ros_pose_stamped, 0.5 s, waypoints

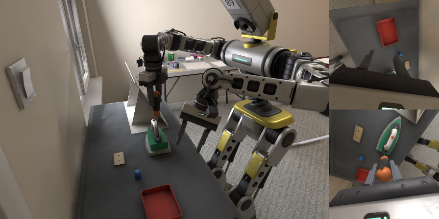R 518 5 250, 0 0 -100, -87 -49 0, 33. L 507 240 191, 41 2 -91, 74 -59 32, 54. Base. Camera 783 717 574, -35 -83 -43, -91 41 -4
right_pose: {position: {x: 0.5178, y: 0.0054, z: 0.2498}, orientation: {x: -0.864, y: 0.504, z: 0.001, w: 0.001}}
right_gripper: {position: 0.0327}
left_pose: {position: {x: 0.5071, y: 0.2402, z: 0.1909}, orientation: {x: 0.872, y: 0.443, z: 0.190, w: 0.088}}
left_gripper: {position: 0.0539}
base: {forward: 0.0000, left: 0.0000, turn_left: 0.000}

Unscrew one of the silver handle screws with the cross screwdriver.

right_pose: {position: {x: 0.5167, y: 0.0066, z: 0.2439}, orientation: {x: -0.977, y: 0.213, z: 0.001, w: 0.001}}
right_gripper: {position: 0.0003}
left_pose: {position: {x: 0.5076, y: 0.2402, z: 0.1903}, orientation: {x: 0.872, y: 0.443, z: 0.190, w: 0.088}}
left_gripper: {position: 0.0549}
